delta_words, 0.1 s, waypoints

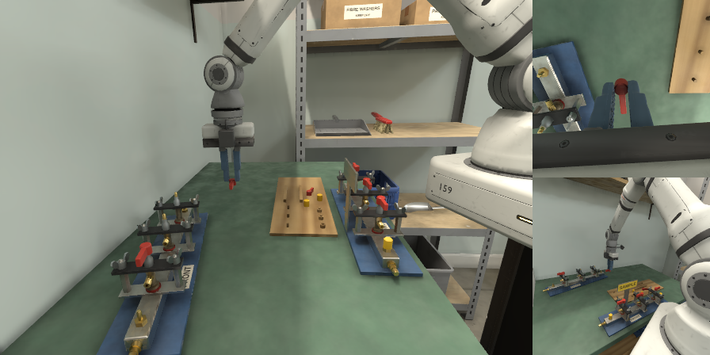R -87 198 625, 0 100 1, 100 0 -1, 14. Base. Camera 320, -1 31 95, 100 3 0

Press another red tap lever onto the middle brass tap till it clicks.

R left 75 up 21 near 116 ccw 5 close 14 B499500500
